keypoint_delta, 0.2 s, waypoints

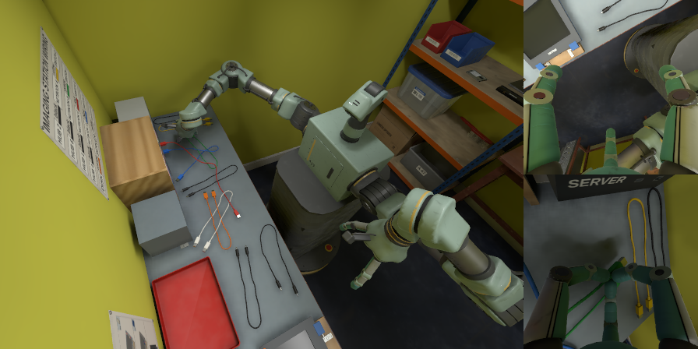R -307 877 816, -36 84 41, 38 -27 88, 6, tips 0 -11 132, 9 5 131, -10 6 132. L 315 588 173, 0 100 0, -50 0 87, 142, tips 0 82 147, 71 -41 147, -71 -41 147. Base. Camera 1714, 7 82 56, 100 -9 0

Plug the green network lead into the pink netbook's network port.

R500493500502500504498502496t500501499i499499499m501499500 L500500499500499503500501503 B500500500
